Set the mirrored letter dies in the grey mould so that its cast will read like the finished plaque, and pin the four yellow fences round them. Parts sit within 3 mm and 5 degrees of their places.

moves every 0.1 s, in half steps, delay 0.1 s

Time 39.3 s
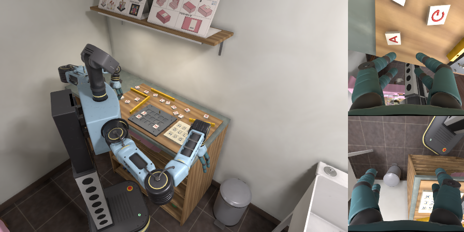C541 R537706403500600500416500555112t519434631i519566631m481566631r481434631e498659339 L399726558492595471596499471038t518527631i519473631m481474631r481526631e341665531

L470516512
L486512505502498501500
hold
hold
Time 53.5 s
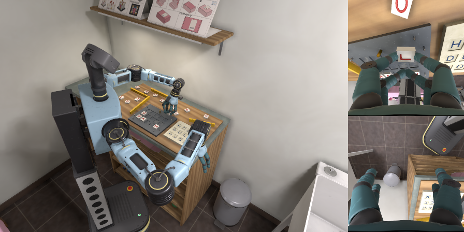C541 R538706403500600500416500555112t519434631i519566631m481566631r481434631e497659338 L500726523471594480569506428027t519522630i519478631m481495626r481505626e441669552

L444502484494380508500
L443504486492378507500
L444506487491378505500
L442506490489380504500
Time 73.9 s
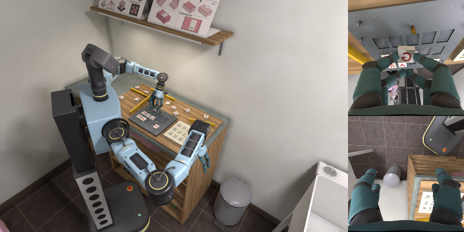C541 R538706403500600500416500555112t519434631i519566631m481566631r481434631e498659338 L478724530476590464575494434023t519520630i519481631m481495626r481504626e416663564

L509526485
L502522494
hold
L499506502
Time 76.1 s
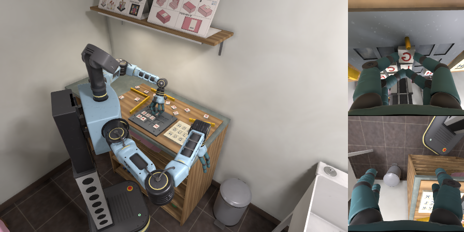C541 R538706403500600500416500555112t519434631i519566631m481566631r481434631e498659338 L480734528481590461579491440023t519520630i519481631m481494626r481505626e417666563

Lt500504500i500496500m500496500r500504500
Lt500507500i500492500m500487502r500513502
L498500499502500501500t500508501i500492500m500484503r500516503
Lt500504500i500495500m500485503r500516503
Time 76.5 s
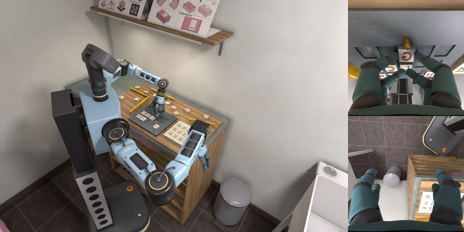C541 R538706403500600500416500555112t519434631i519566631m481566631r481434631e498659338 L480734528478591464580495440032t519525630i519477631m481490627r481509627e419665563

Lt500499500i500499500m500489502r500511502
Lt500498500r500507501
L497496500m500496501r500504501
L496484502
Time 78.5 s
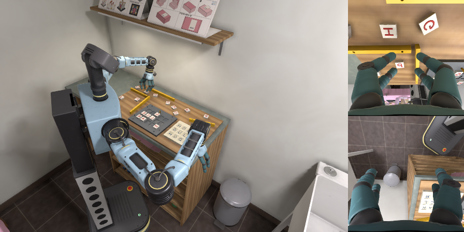C541 R537706403500600500416500555112t519434631i519566631m481566631r481434631e498659338 L455725595483595474581498441039t519528631i519473631m481473631r481527631e403662565

L485518536
L492512514
hold
hold
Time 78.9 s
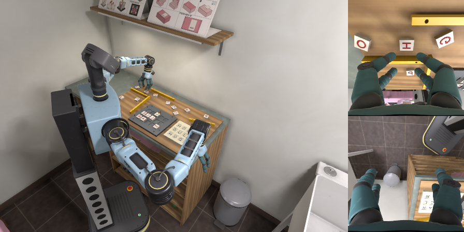C541 R537706403500600500416500555112t519434631i519566631m481566631r481434631e498659338 L452728604483595475581499441039t519528631i519473631m481473631r481527631e406664565

hold
L501514496502500501500i500499500m500499500r500501500
L500530493
L500544493
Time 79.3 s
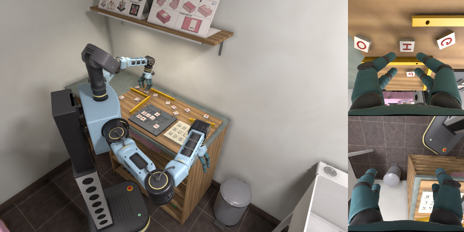C541 R537706403500600500416500555112t519434631i519566631m481566631r481434631e498659338 L452730604483596476581500441039t519528631i519472631m481473631r481527631e406664565

L499544494
L500536497
L498524499
L498512499
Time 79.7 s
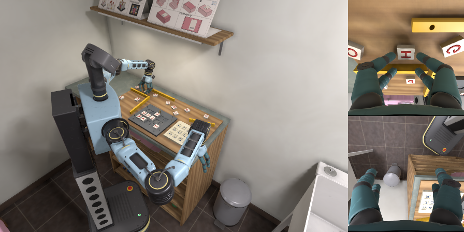C541 R538706403500600500416500555112t519434631i519566631m481566631r481434631e498659338 L452737603482595476581500441040t519528631i519472631m481472631r481528631e407666565

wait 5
L500498497
hold
hold
hold
Lt500489500i500511500m500511500r500488500
hold
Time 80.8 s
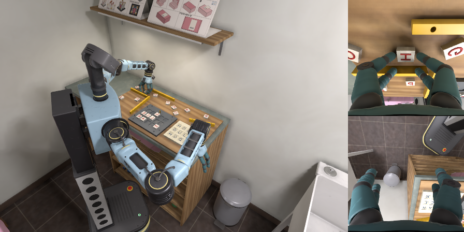C541 R537706403500600500416500555112t519434631i519566631m481566631r481434631e498659338 L452738603482596476581500441039t519528631i519472631m481473631r481528631e408667565

Lt500495500i500506500m500505500r500495500
Lt500494498i500512496m500509497r500491497
Lt500484493i500528487m500523489r500478489
Lt500474487i500541477m500535479r500465478
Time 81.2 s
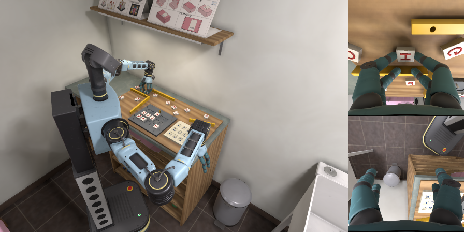C541 R538706403500600500416500555112t519434631i519566631m481566631r481434631e498659338 L452738603482596476581500441030t519522631i519476632m481481630r481518631e408667565

L498490496t500474487m500529482r500471481
L498476496t500471487i500542476m500522486r500477486
L501458488501506498500r500478486
L510442475500514500500e488474503
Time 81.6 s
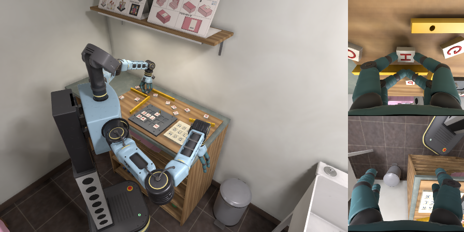C541 R538706403500600500416500555112t519434631i519566631m481566631r481434631e498659338 L453736603483596476581500441027t519521630i519478631m481495625r481505625e406666565

L521436450499526502500e485470503
L535438421496540502500
L545450399493554502500
L555462386492562504500
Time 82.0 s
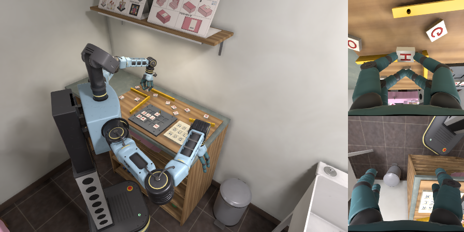C541 R537706403500600500416500555112t519434631i519566631m481566631r481434631e498659338 L456727596479596479572500430027t519521630i519478631m481495625r481505625e404662565

L558472378492566504500
L560480377492568504500
L561488375492568504500
L563494376494568505500e571488487
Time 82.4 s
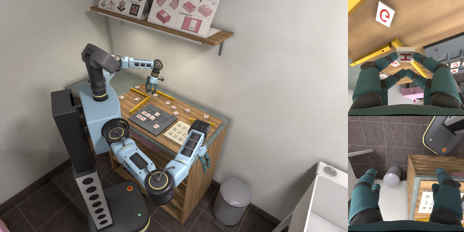C541 R538706403500600500416500555112t519434631i519566631m481566631r481434631e498659338 L465721576470594485541499409027t519521630i519478631m481495625r481505625e408660565

L564500375495568506500e585494482
L564504375495568506500e594492474
L564510375495568506500e602500465
L565516376495566506500
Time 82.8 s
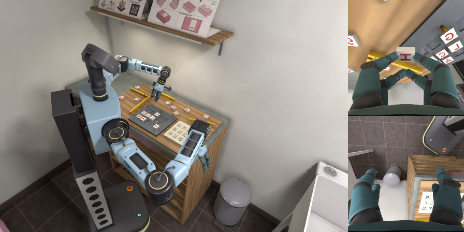C541 R538706403500600500416500555112t519434631i519566631m481566631r481434631e498659338 L478721552462593499495497400027t519521630i519478631m481495625r481505625e425659561

L565518376497566508500
L566522379497566508500
L557526390498560506500
L548526408498550503500
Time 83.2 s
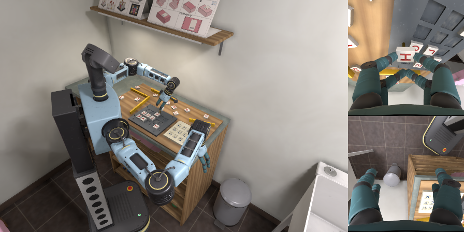C541 R538706403500600500416500555112t519434631i519566631m481566631r481434631e498659338 L488724534459591511461494408027t519521630i519478631m481495625r481505625e439660553

L533524434499534502500
L518520463500520500500
L505514484
L501506496
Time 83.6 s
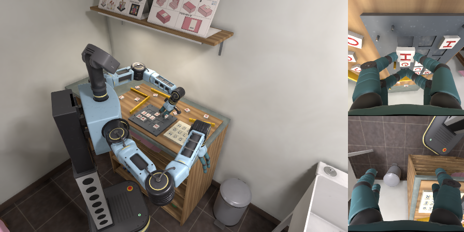C541 R538706403500600500416500555112t519434631i519566631m481566631r481434631e498659338 L495728521461590521440492420027t519521630i519478631m481495625r481505625e450662544

hold
L497500500498500499500
hold
hold
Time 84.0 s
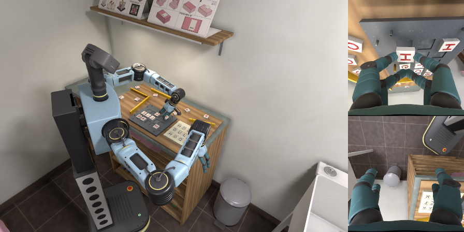C541 R538706403500600500416500555112t519434631i519566631m481566631r481434631e498659338 L496729520462590521439493421027t519521630i519478631m481495625r481505625e451663544

L498508503
L498516503499500502500
L498520503
L496520502
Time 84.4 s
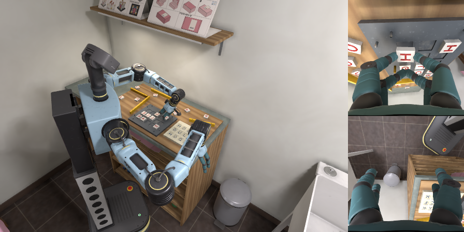C541 R538706403500600500416500555112t519434631i519566631m481566631r481434631e498659338 L496731520461590520439492421027t519521630i519478631m481495625r481505625e451664544

L497516500
L499512502
L502506501
L504502501t500473488i500543474
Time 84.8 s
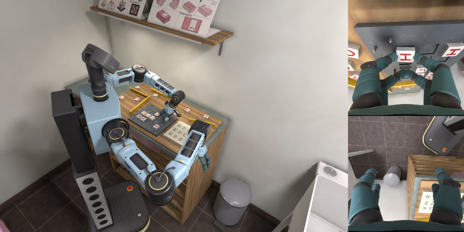C541 R538706403500600500416500555112t519434631i519566631m481566631r481434631e498659338 L496734520461590520439492421027t519521630i519478631m481495625r481505625e451665543

hold
hold
hold
L497502500502500494500t500479492i500534483m500517490r500483490
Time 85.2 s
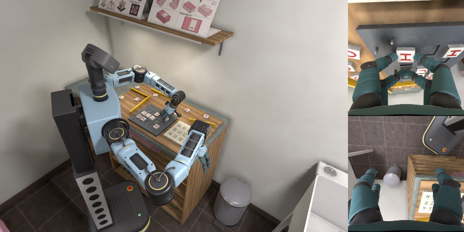C541 R538706403500600500416500555112t519434631i519566631m481566631r481434631e498659338 L496734520461590520439492421027t519521630i519478631m481495625r481505625e451665543

L494502501503500490500t500493498i500512496m500506497r500494497
L494502501501500486500t500501500i500499500m500499500r500501500
L494502501498500486500t500503500i500497500m500497500r500503500
Lt500505500i500495500m500495500r500505500
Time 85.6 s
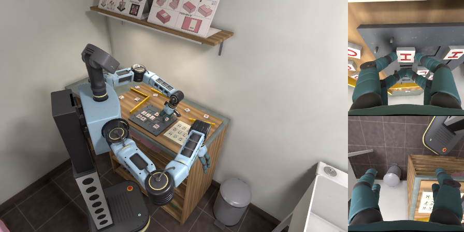C541 R538706403500600500416500555112t519434631i519566631m481566631r481434631e498659338 L496734520467592521439496421032t518523630i519476631m481493626r481507626e449664545

Lt500507500i500493500m500486503r500515503
Lt500507500i500493500m500484504r500517504
Lt500502500i500494500m500485504r500515504
Lt500499501i500495500m500490503r500510503
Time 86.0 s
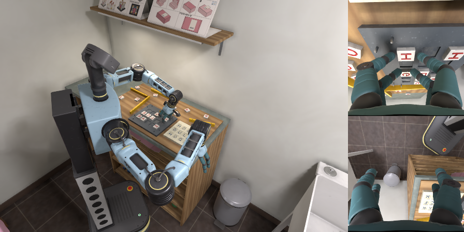C541 R538706403500600500416500555112t519434631i519566631m481566631r481434631e498659338 L496734520469593520439497421044t518530630i519470631m481481629r481520629e448664546

Lm500494502r500506502
Li500499500m500496501
L495500504i500502500
hold
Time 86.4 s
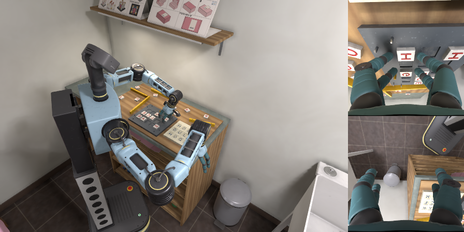C541 R538706403500600500416500555112t519434631i519566631m481566631r481434631e498659338 L496735520469593520439497421045t518528631i519467631m481473631r481527631e448664546

L495502504i500503500r500501500
hold
hold
L496488502i500502501
L498472506
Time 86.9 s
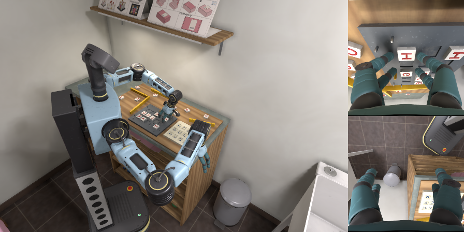C541 R538706403500600500416500555112t519434631i519566631m481566631r481434631e498659338 L496735521469593521439497421043t518528631i519469631m481472631r481528631e448664546

L502452517500504500500i500502500
L508442532500508497500i500502500
L518444559498514496500
L527456586498520496500
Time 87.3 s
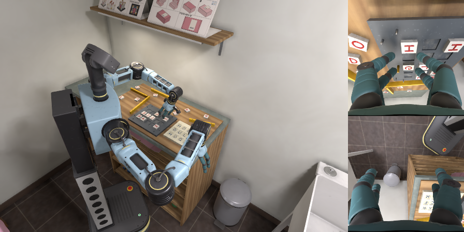C541 R538706403500600500416500555112t519434631i519566631m481566631r481434631e498659338 L496728523470593521437497422041t518528631i519471631m481472631r481528631e447661547

L535476608496526495500
L540492619498528493500
L540508622498530493500
L537516619498528493500
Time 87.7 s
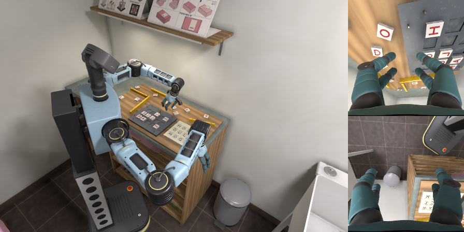C541 R538706403500600500416500555112t519434631i519566631m481566631r481434631e498659338 L503723540475594522427497431040t518528631i519472631m481472631r481528631e444659550

L530522602498526493500
L525524580499520494500
L515522549501514496500
L508520526
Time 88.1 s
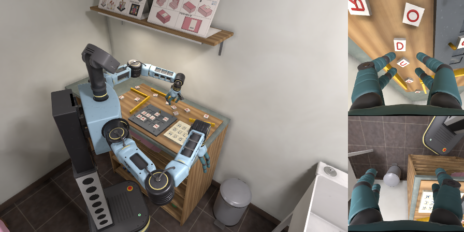C541 R538706403500600500416500555112t519434631i519566631m481566631r481434631e498659338 L509726558482595524418498443040t518528631i519472631m481472631r481528631e443661551

hold
hold
hold
hold
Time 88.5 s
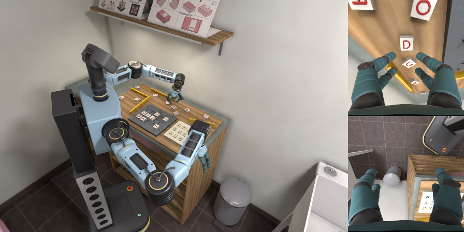C541 R538706403500600500416500555112t519434631i519566631m481566631r481434631e497659338 L510729561483596525416499446040t518528631i519472631m481472631r481528631e444662550

hold
hold
L498498499
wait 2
L498514496498498499500t500497499i500504499m500503499r500496499
L496530495498496499500t500493499i500510498m500509499r500490498
L496544495t500497499i500504499m500504499r500496499
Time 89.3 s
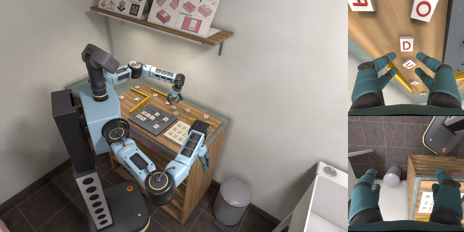C541 R538706403500600500416500555112t519434631i519566631m481566631r481434631e498659338 L510730561484596524416500445037t518527631i519474631m481473631r481527631e444662550

L495544496t500501501i500499501m500499501r500501501
L497536498t500503501i500496501r500504501
L496524499m500497501
L497514500
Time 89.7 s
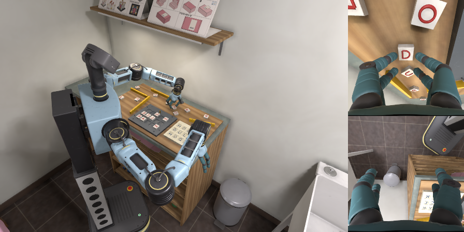C541 R538706403500600500416500555112t519434631i519566631m481566631r481434631e498659338 L510737560483596524417499444035t518526631i519475631m481475631r481525631e445665549

hold
hold
hold
Lt500494500i500506500m500506500r500494500
Lt500496499i500504499m500504499r500496499
